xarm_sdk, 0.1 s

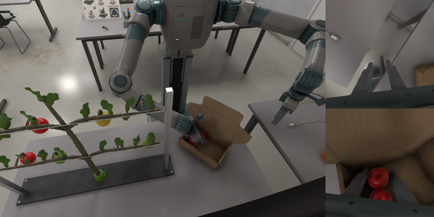R 567 23 25, -15 56 -81, 97 26 0, 64. L 619 368 198, 0 0 -100, 67 -74 0, 36. Camera 1071 -287 887, -66 10 -75, 14 99 1
right.set_servo_cartesian([566.5, 22.9, 24.6, -179.9, -35.8, 105.1])
right.set_gripper_position(427)
left.set_servo_cartesian([618.5, 368.4, 198.2, 179.8, -0.2, 42.0])
left.set_gripper_position(242)

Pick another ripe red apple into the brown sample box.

right.set_servo_cartesian([567.0, 22.7, 47.5, -180.1, -35.9, 105.0])
left.set_servo_cartesian([618.4, 368.5, 198.3, 179.9, -0.2, 42.0])
